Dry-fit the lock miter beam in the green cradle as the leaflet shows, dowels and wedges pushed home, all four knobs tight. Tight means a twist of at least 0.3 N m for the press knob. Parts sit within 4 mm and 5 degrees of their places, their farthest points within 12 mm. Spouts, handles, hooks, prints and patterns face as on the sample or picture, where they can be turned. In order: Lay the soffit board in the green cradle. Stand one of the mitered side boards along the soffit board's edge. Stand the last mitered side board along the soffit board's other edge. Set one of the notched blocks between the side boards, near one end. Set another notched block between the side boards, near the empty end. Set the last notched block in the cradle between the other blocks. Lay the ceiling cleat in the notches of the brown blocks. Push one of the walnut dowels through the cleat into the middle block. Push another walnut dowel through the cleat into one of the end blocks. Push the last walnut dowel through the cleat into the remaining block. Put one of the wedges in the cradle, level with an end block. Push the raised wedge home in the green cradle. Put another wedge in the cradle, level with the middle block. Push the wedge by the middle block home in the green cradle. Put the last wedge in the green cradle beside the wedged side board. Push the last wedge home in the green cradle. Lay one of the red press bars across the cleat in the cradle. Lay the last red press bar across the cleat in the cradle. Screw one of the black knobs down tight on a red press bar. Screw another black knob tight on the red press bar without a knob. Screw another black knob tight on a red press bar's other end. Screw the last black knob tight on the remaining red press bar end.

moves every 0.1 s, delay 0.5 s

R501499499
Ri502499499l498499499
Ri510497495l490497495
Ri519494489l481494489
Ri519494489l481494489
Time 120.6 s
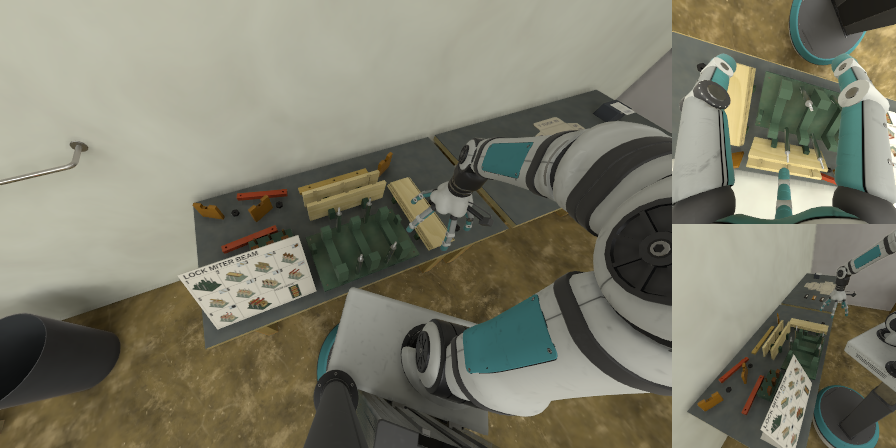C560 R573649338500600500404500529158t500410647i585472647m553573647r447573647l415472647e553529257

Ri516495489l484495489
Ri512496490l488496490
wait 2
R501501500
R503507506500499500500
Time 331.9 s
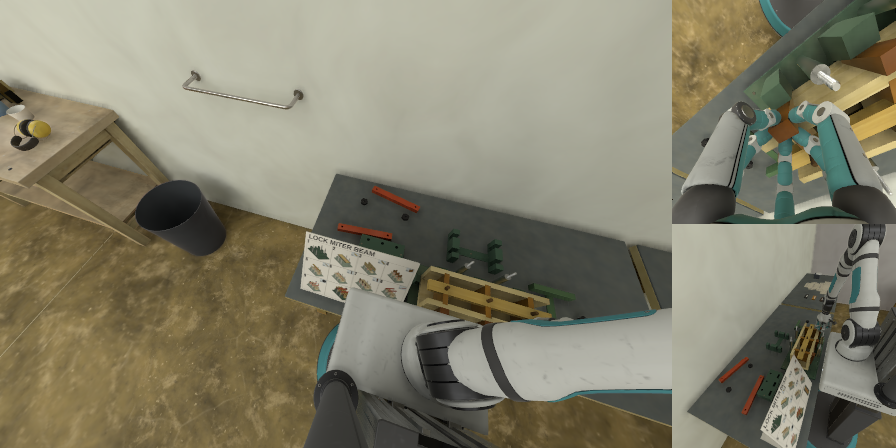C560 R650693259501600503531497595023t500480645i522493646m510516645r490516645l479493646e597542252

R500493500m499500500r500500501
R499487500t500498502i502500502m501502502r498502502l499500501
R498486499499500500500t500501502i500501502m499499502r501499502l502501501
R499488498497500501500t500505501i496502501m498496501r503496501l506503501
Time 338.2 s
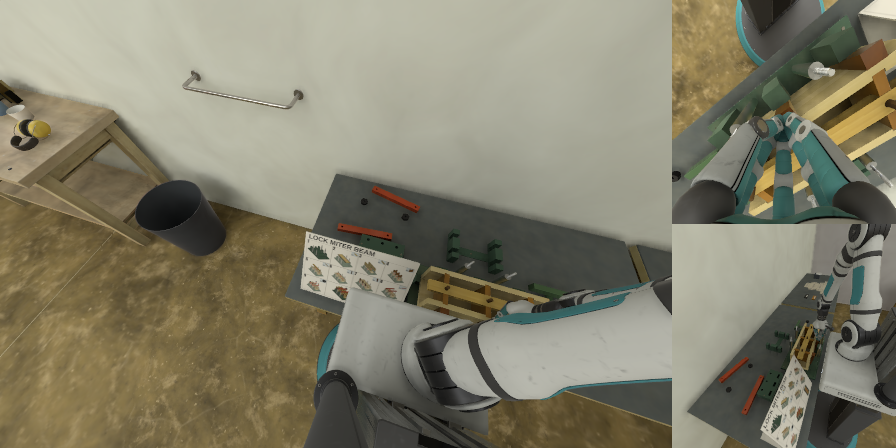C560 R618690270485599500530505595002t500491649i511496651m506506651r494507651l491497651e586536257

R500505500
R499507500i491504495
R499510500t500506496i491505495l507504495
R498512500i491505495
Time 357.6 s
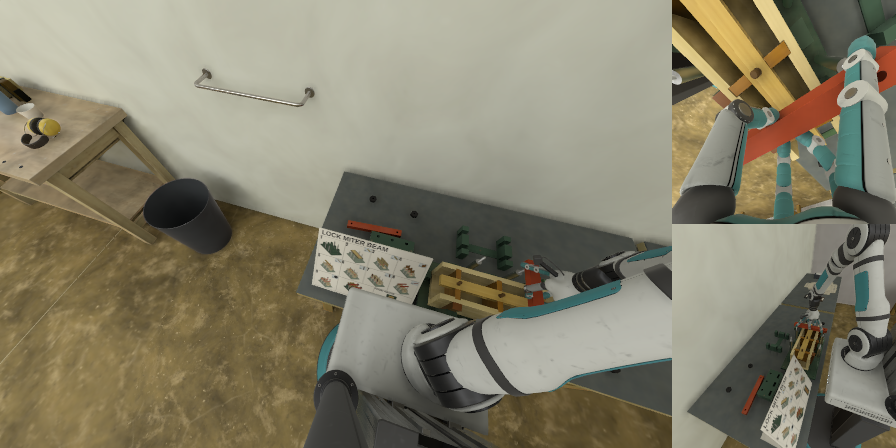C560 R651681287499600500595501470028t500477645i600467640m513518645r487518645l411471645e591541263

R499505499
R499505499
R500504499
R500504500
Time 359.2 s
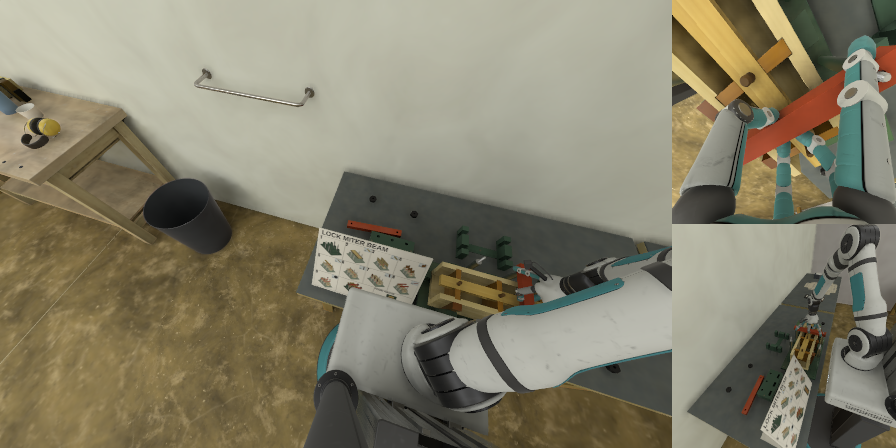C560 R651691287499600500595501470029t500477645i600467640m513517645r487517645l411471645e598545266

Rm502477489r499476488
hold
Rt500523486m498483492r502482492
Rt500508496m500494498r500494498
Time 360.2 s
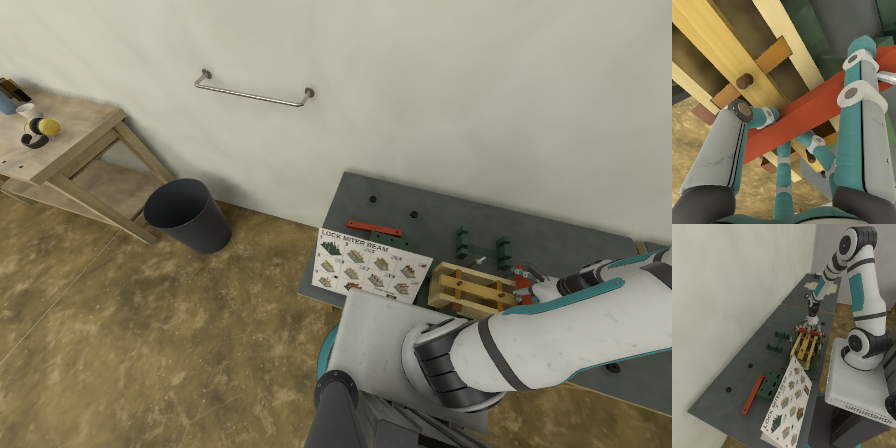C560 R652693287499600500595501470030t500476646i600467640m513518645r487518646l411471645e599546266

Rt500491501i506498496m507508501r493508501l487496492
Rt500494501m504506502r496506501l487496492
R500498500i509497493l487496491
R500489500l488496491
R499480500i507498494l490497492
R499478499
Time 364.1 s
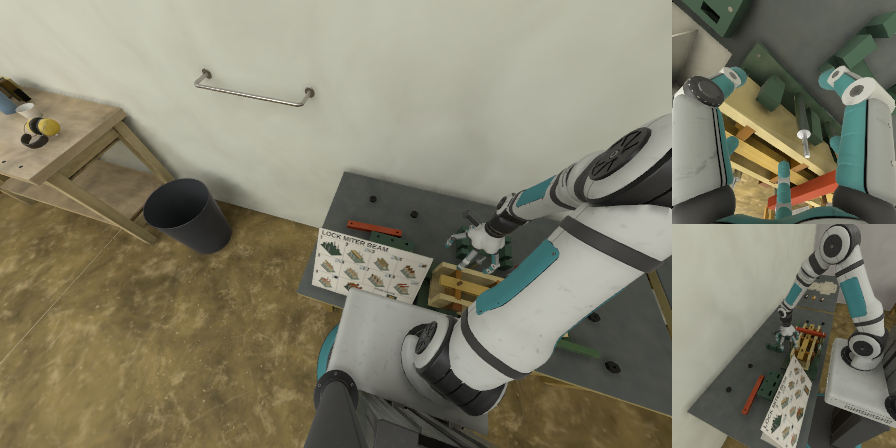C560 R612690331500600491588496452130t500425647i568478646m542559647r458558646l432478646e579545289

R456514530499506501500t500504500i495502500m497496500r504496500l505502500
R456514528499506500500t500505500i495502500m497496500r503496500l505502500
R456514527499505500500t500505500i495501500m497496500r503495500l505502500
R455514526498505501500t500505500i495501500m497496500r503495500l505502500
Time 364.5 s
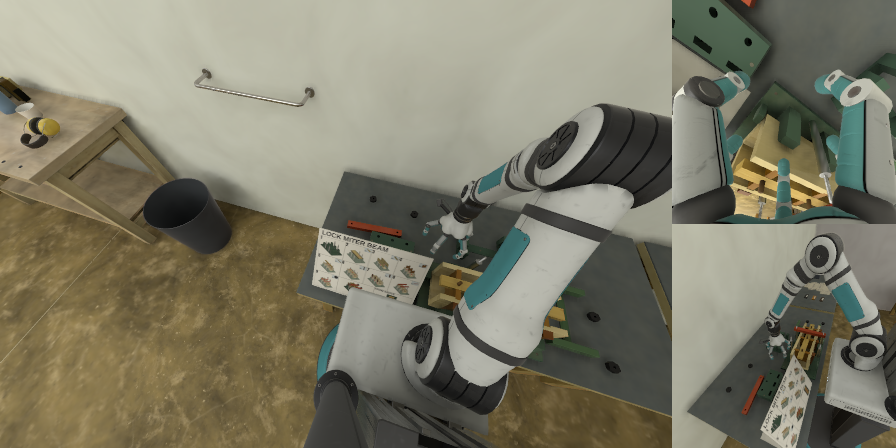C560 R594697346499599488584494446119t500429647i562480646m539554647r461553646l438480646e573550300

R455514525498505501500t500504500i495501500m497496500r503496500l505501500
R456516525499505501500t500504500i495502500m497496500r503496500l505501500
R457518524499505501500t500504500i495502500m497496500r503496500l505501500
R458521523498506501500t500505500i495502500m497496500r503496500l505502500
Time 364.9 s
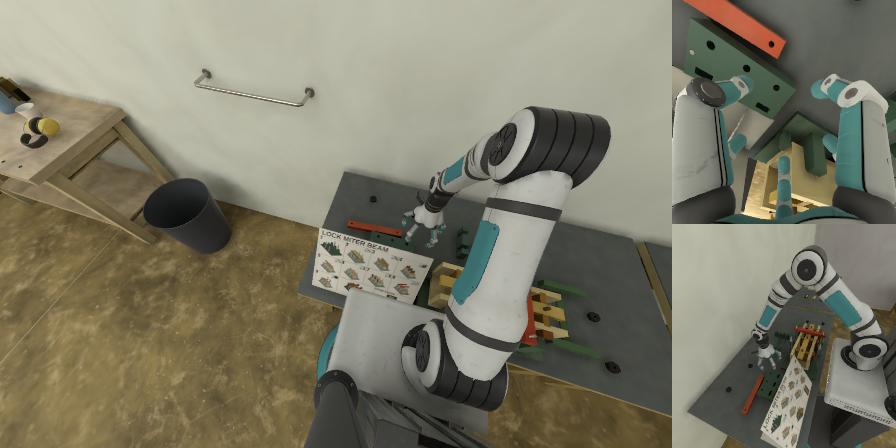C560 R575703358498599485579493439108t500435647i557482646m536550647r465548646l444482646e564557310

R461524521499505501500t500505500i495501500m497496500r503496500l504502500
R468528518500503501500t500505500i495501500m497496500r503496500l505502500
R479527511t500505500i495501500m497496500r503496500l504501500
R491522505t500505500i496502500m497496500r503496500l504501500
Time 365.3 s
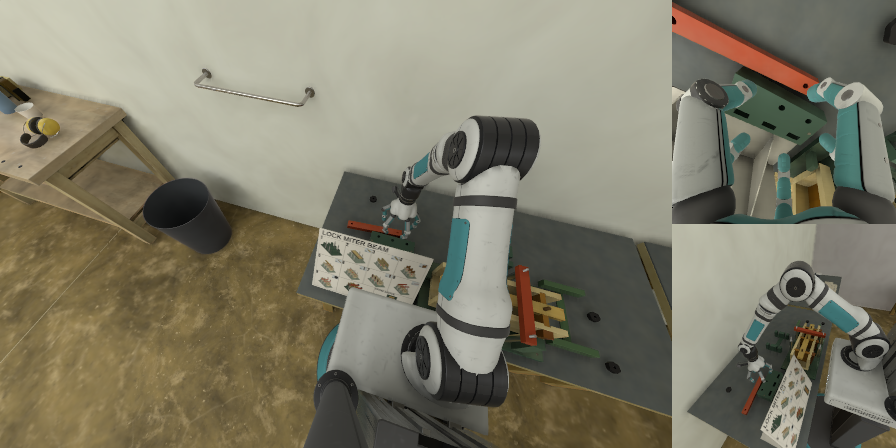C560 R554711371496598482574491433096t500441647i551484646m532545647r469543646l450484646e555567319

R498513501t500505500i496502500m497496500r503496500l504501500
R501505499t500505500i496502500m497496500r503496500l504501500
Rt500505500i495501500m497496500r503496500l504501500
Rt500505500i496501500m497496500r503496500l504501500
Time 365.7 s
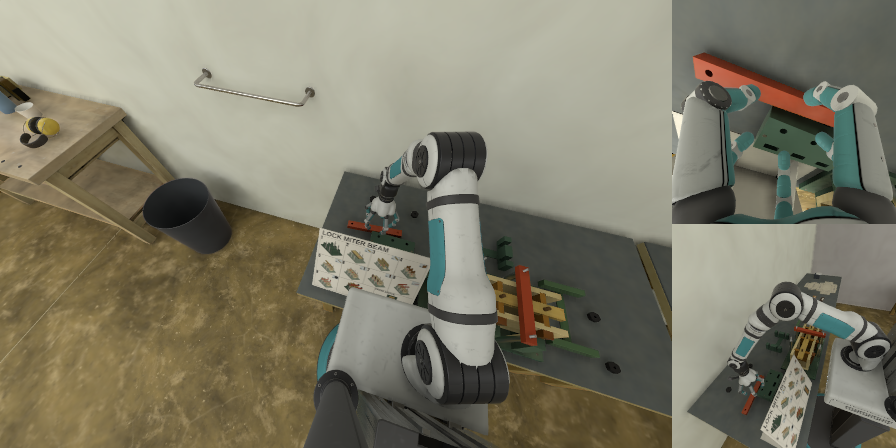C560 R542722377495598480571490430086t500446647i546485646m530541647r472539646l454485646e548580326

Rt500505500i496501500m497496500r503496500l504501500
Rt500505500i496502500m497496500r503496500l504502500
Rt500505500i496502500m497496500r503496500l504502500
R502498499t500505500i496501500m497496500r503496500l504502500
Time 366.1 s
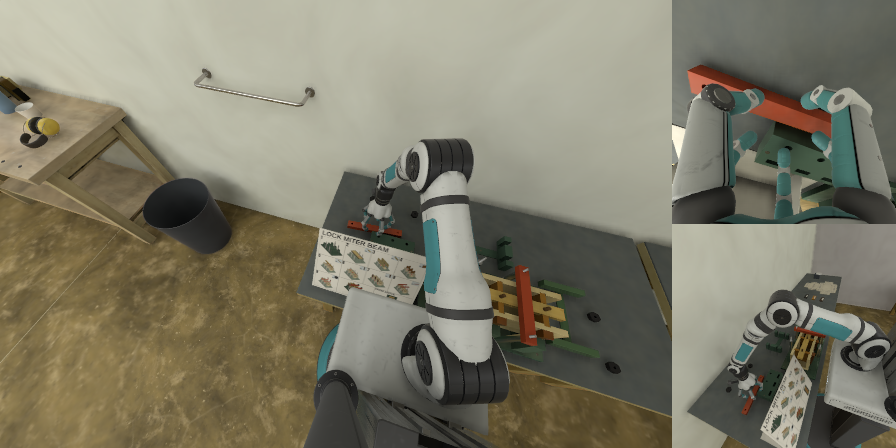C560 R542726377494598481571491430075t500452647i541487646m526536647r475535646l458486646e547583328

Rt500505500i496501500m497496500r503496500l504501500
Rt500505500i496501500m497496500r503496500l504501500
Rt500505500i496501500m497496500r503496500l504501500
Rt500505500i496501500m497496500r503496500l504501500
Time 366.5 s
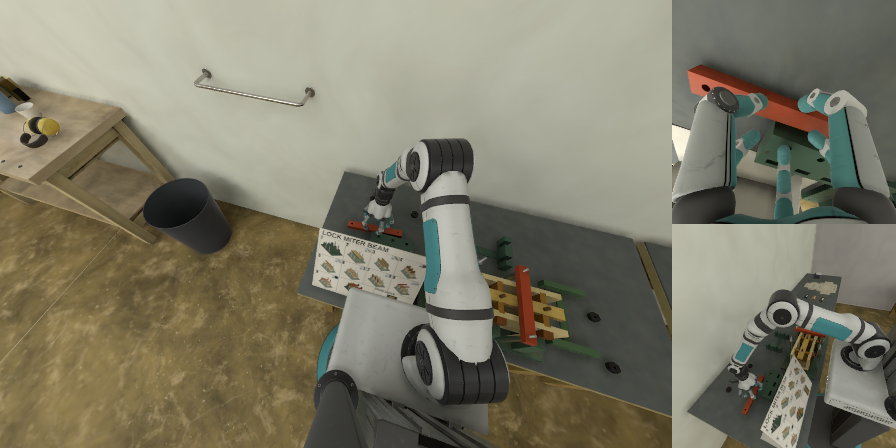C560 R542726378494598481571491430064t500458647i537488646m523532647r478530646l463488646e547583328

Rt500505500i496501500m497496500r503496500l504501500
Rt500505500i496501500m497496500r503496500l504501500
Rt500505500i496502500m497496500r503496500l504501500
Rt500505500i496502500m497496500r503496500l504501500
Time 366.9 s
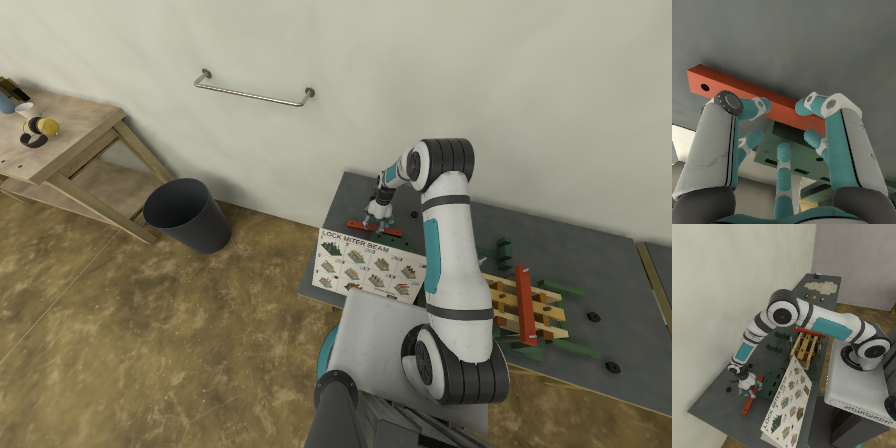C560 R542725378494598481571491430052t500464647i532489646m520528647r481526646l467490646e548582328

Rt500505500i496502500m497496500r503496500l504501500
Rt500505500i496501500m497496500r503496500l504501500
Rt500505500i495501500m497496500r503496500l504502500
Rt500505500i495501500m497495500r503496500l504502500
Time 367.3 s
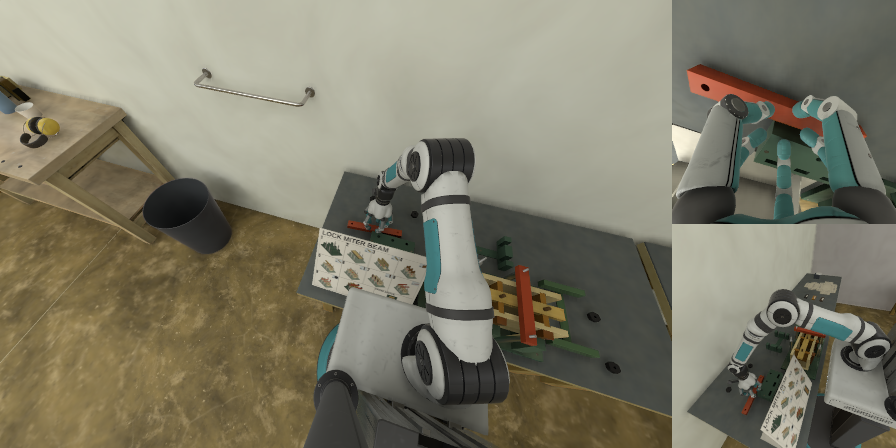C560 R542725378494598481571491430041t500470647i528491646m517523647r485521647l472491646e548582328

Rt500505500i495501500m497495500r503496500l504502500
Rt500505500i495502500m497495500r503496500l505501500
Rt500505500i495502500m496495500r503496500l505501500
Rt500505500i495502500m496495500r503496500l505501500
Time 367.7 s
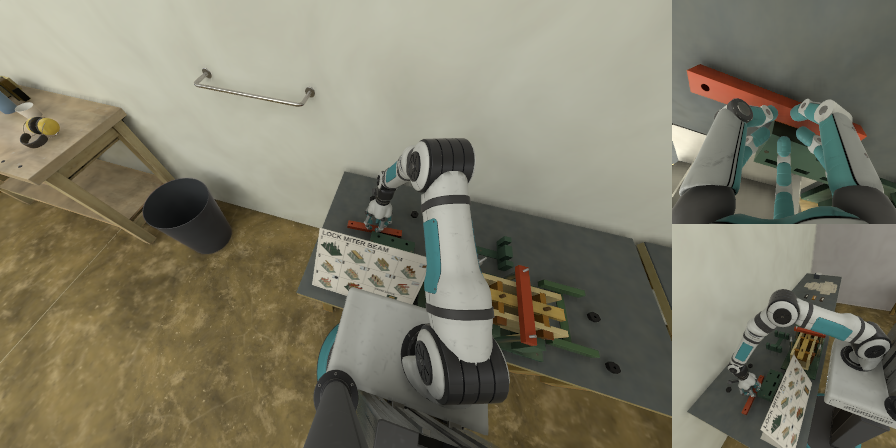C560 R542726378494598481571491430030t500476647i524492647m513519647r488517647l476492646e548582328

Rt500505500i495502500m496495500r503495500l505502500
Rt500505500i495502500m496495499r503495500l505502500
Rt500505500i495502500m496495500r504495500l505502500
Rt500505500i494502500m495494501r505494501l505502500
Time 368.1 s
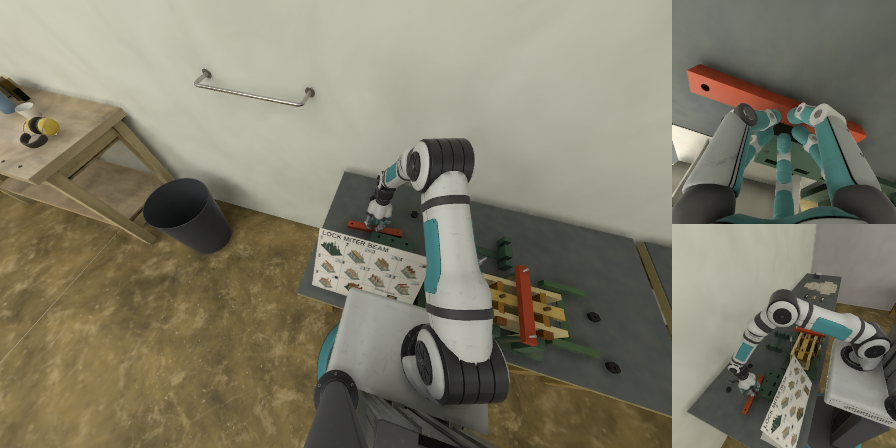C560 R542726378494598481571491430018t500482647i518494647m510514647r491513647l481494647e548582328

Rt500505499i494502499m495494501r505494501l506502499
Rt500506499i493502499l506502499
Rt500506499i491503501l507502499
Rt500506499l508503500
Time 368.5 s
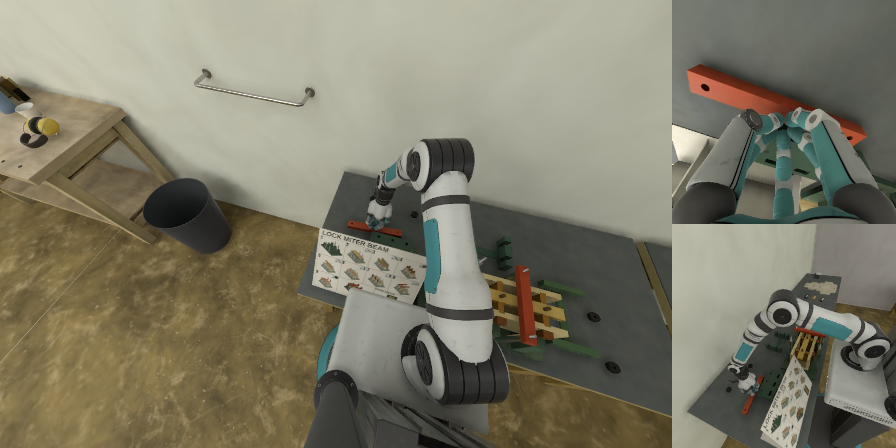C560 R542726378494598481571491430007t500488647i513496647m507509648r493508648l486495647e548582328

Rt500504498m495494497l509503500
Rt500507496i486504493m492490494r508490494l509503494
Ri487504494l509503493
Rm493489494r507490494
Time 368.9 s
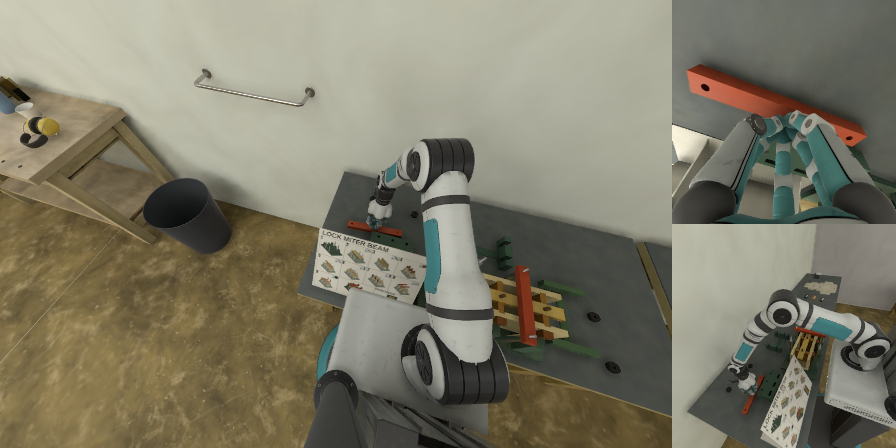C560 R542726378494598481571491430004t500491648i511497650m506508651r494507651l488496648e548582328

Ri489504495
Rt500506497m493490495
hold
Rt500505497i490505495r506491495l508503495
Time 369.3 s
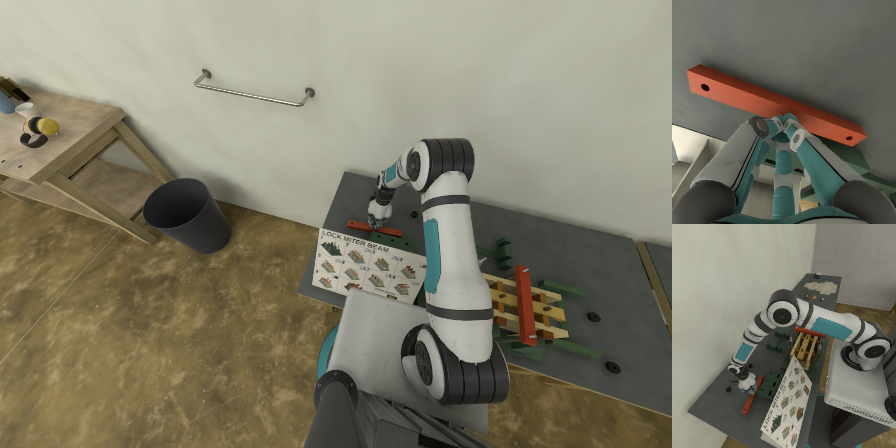C560 R542725378494598481571491430002t500492648i509497651m505508651r494507651l489496650e548582328

R501500499m492490494
R501504499
R501508498i491505495r506491495
R501509498t500504496m492490494l508504495
R501507499i492506496r506491495
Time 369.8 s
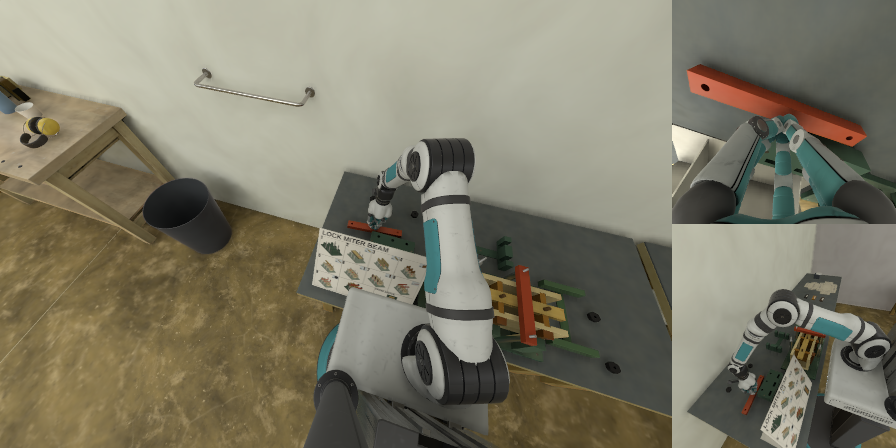C560 R542725378494598481571491430002t500492648i509497651m505508651r493507651l489496649e548582328

R500507497m492489494r506491495l507504495
R500507497t500504497m493489493r506491495
R501507498m493489493
R502507500t500503498i495505497m493488493r506492496
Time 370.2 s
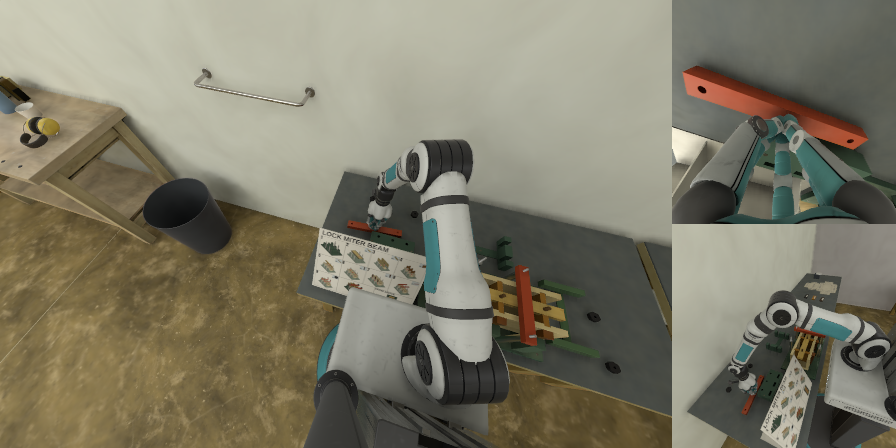C560 R542728378494598481571491430003t500492647i508498651m504509651r493506651l488496649e548584328

R503507506m493488493l507504495
R505507511t500503498r506492496l506504496
R506506514i497504498m497486494r507491495
R505504512t500503498
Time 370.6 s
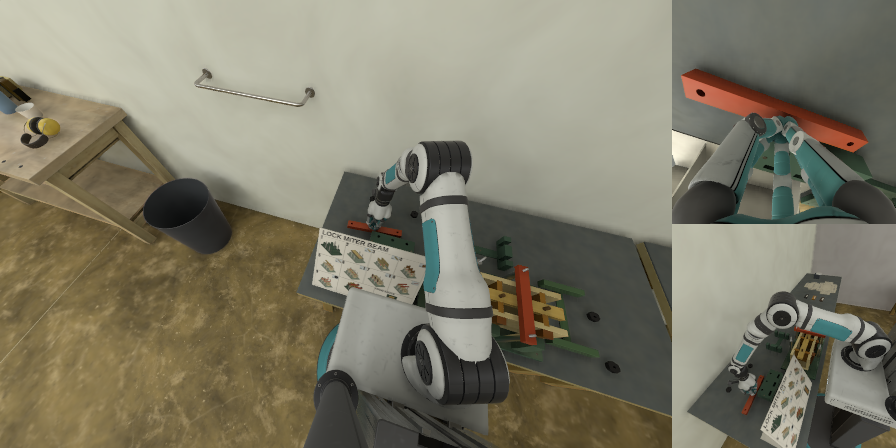C560 R542728379494598482571491430004t500491646i506500650m502510651r491506651l488495648e548585329

R503500506i500503499m501485495r507494494l505506496
R502494501r508493495
R501487498500500500500m500485496
R500483498l504506497
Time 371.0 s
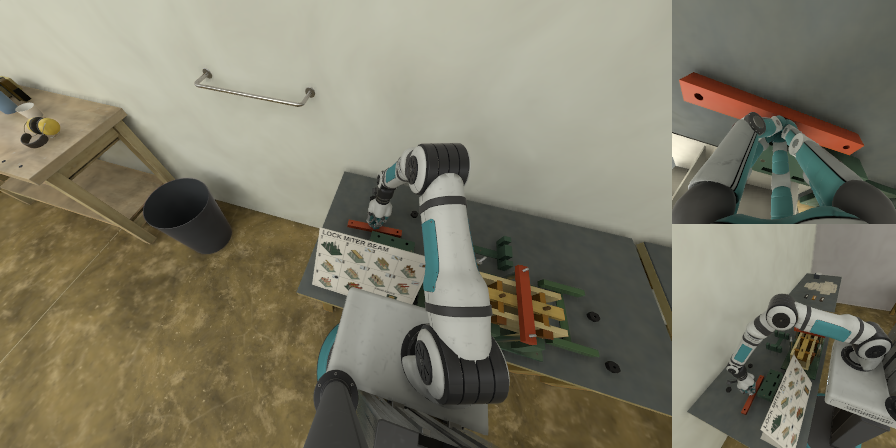C560 R544728383494598481571490430008t500490646i503503648m495513650r488504651l488493648e549588331

R500488498t500503498r507493496l503505497
Ri499503499m498485494
R501499499r508493495
Ri500503499m497486494r508493496l503506497
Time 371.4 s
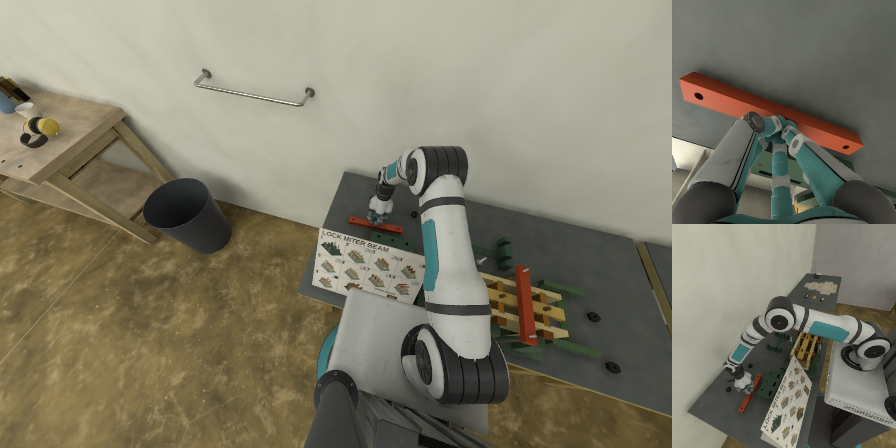C560 R544726384494598481571490430007t500490646i504503649m498513651r490504651l488494647e549587329

Rt500501498i505502501m497490495r504495497l499505498
Rt500488504i527494508m505501502r496507503l485500504
Rt500458509i566481505m524526507r477533506l449488509
Rt500432506i599470485m541551501r458560501l410475490
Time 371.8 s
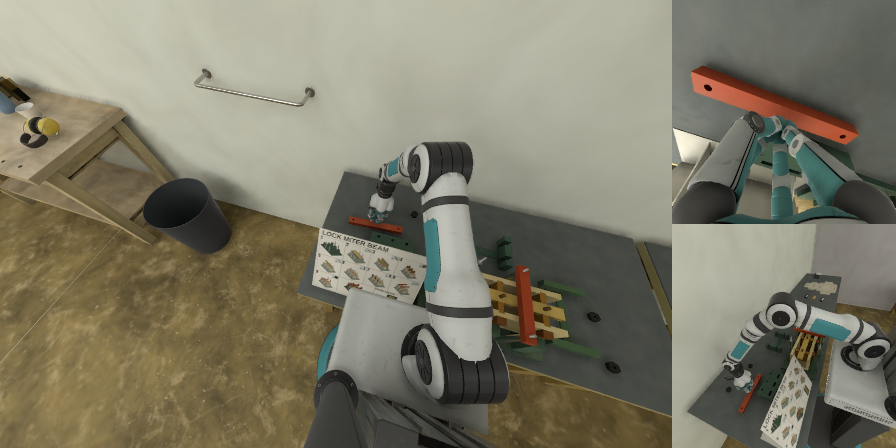C560 R544723385494598481571490430006t500490646i504503649m498512651r490504651l488494647e549585329

Rt500437499i589470475m544555495r460560496l412472476
Rt500456492i559478473m535543489r472544491l444481475
Rt500479493i528487480m519521491r487524490
Rt500490496i510493491m510510494l493497494
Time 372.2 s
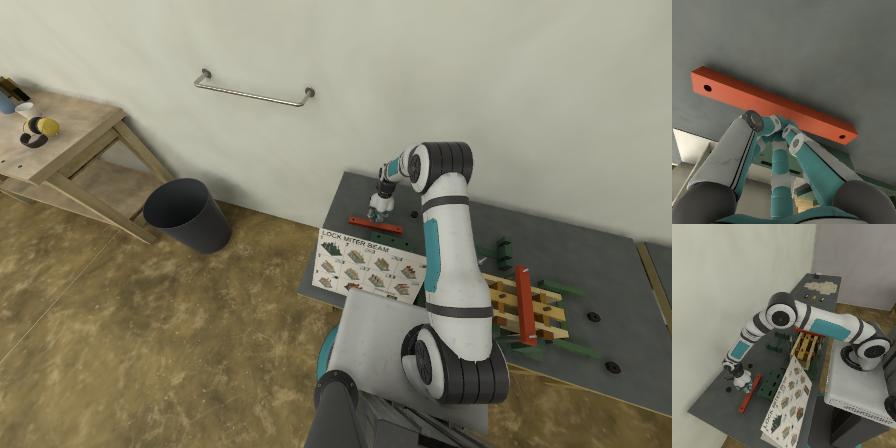C560 R544723385494598481571490430021t500478650i524499655m505516653r487509653l473492651e549585329

Rr497506496l495498495
Ri503497497l497498497
R500498499500498500500t500504500i505497495m500498500r501500500
R500496499501490500500t500508500i505497495m497495500r504496500
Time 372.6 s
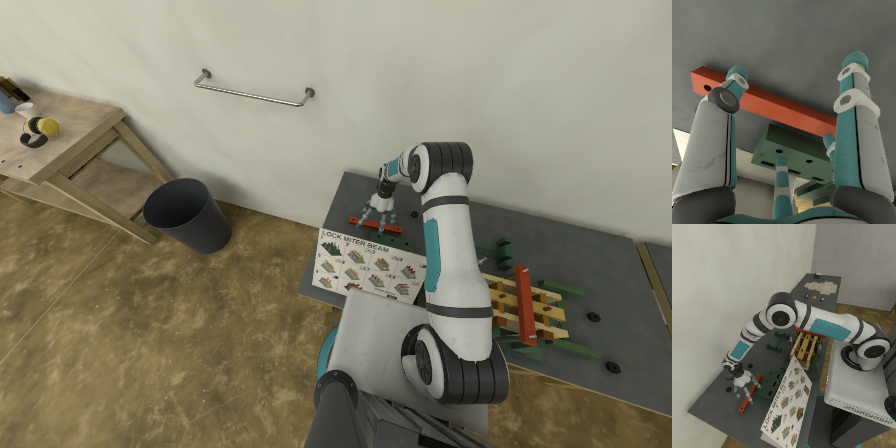C560 R544723385494598481571490430154t500412648i607470636m547569649r449567650l390466633e549585329

R500494499501481500500t500511500m495492500r506493500
R500494498501474500500t500511500m494491500r507491500
R500495498501470500500t500509500i501499499m494491500r506492500
R500496498501468500500t500507500m494491500r506492500
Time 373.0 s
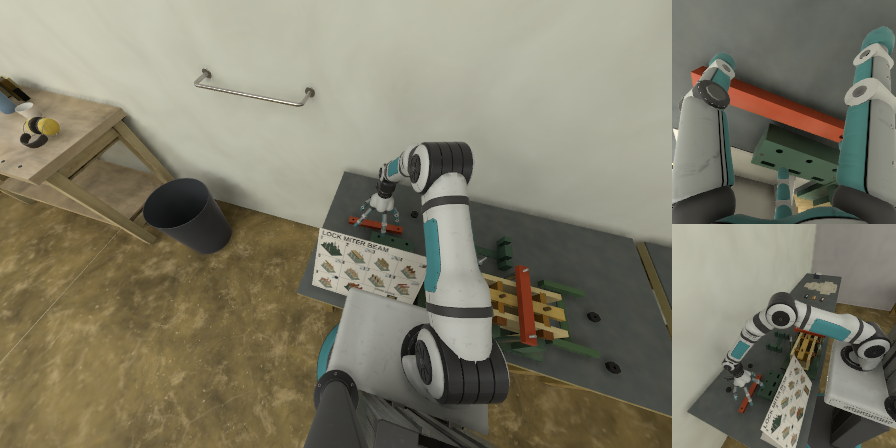C560 R544723385494598481571490430158t500408646i609467633m551573647r446572647l387464630e549585329

R500496498501468501500t500505500i500499500m494491500r507492500l501500500
R500495498501468501500t500505500m494491500r507492500
R500495498502468501500t500506500m494491500r507491500
R500496499502468500500t500507500m494491500r506491500
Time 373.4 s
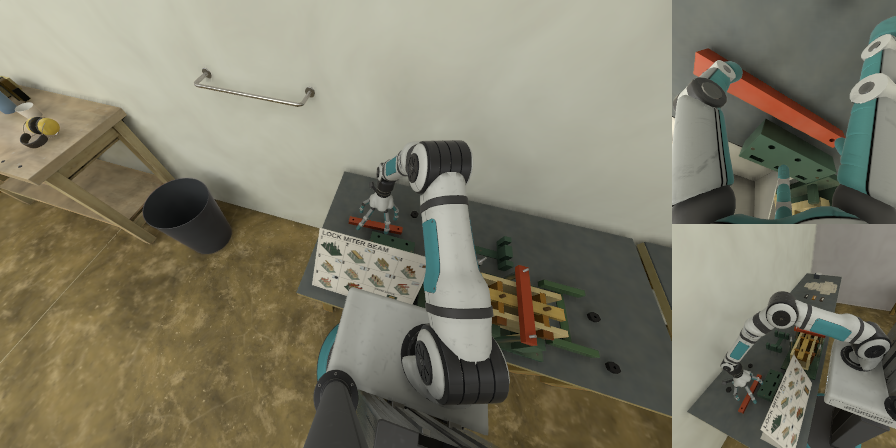C560 R544722384500598481589491455141t500421647i613465629m545563647r453564647l386464629e547584328

R500496498501468500500t500508500m493491500r506491500
R500495498500468501500t500508500m493491500r506491500
R500495498500468501500t500508500m493491500r507491500
R500496498501467501500t500508500m493490500r507490500
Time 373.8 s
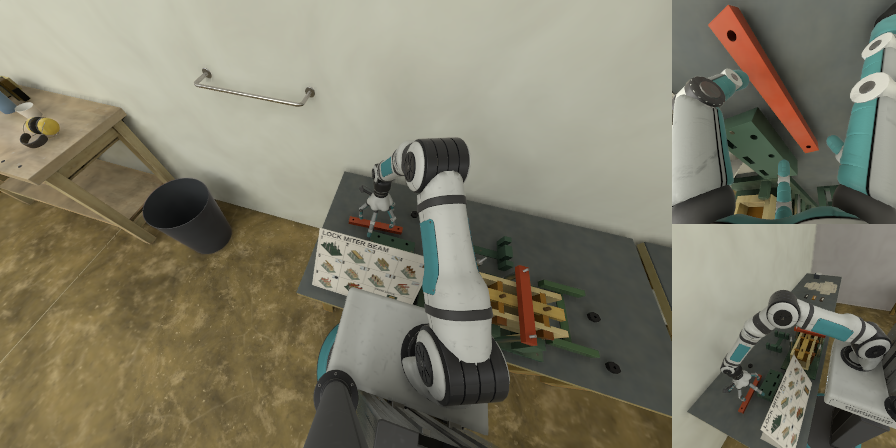C560 R544720384508599486600493507118t500430647i613464629m538552647r462553647l388464629e544581327

R500496498501467501500t500508500m493490500r507490500
R501496498501468501500t500509500m493490500r507490500
R501495498500468502500t500510500m493490500r507490500
R501495498500468502500t500511500m496495500r507491500
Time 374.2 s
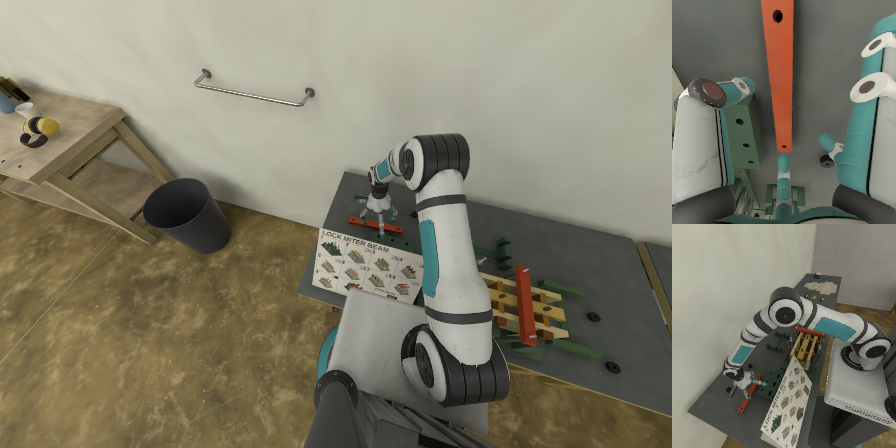C560 R544719384513599491588493547098t500438647i613464629m531543647r468544647l387464629e543577325

R501496498500468501500t500512500m496495500r504495500
R500496498500468501500t500512500r503496500
R500495498499468501500t500512500
R501495498499468501500t500505498i499500500m497495498r504495498l500500501
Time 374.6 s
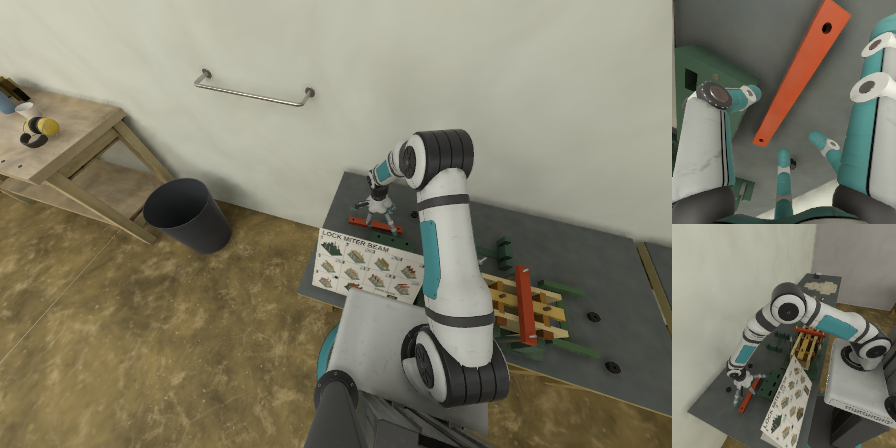C560 R544717384514599499556493582073t500448647i613464629m523532647r476533647l387464629e542574323

R501496498500468501500t500501500m500499500r501499500
R500498498500467501500t500502500
R500500498499467501500t500508498i501499499m497496498r503496498l503501502
R501501498499468501500t500502500i505498496m501502500r499501500l501500501
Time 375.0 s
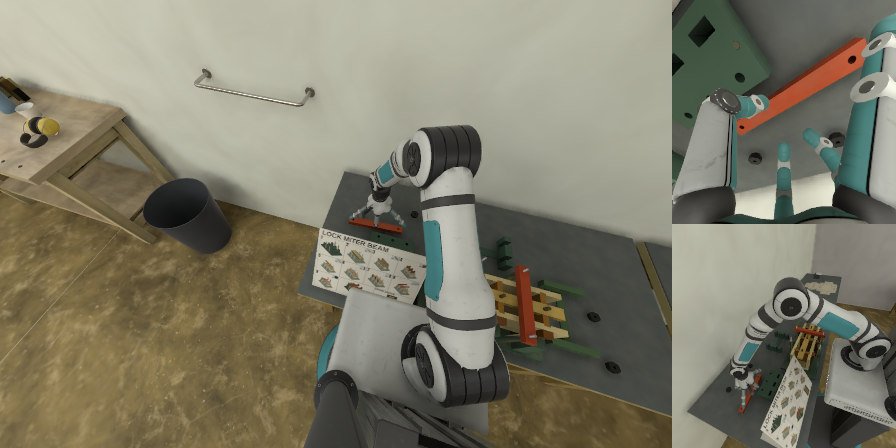C560 R544716384511599504506495600051t500464647i613464629m519526647r481526647l387464629e543571321

R501502498499468501500t500501500i504499496m501501500l500499499
R501502498499467501500m502503501
R501503498499467500500t500499501
R501502499499467500500l497499497
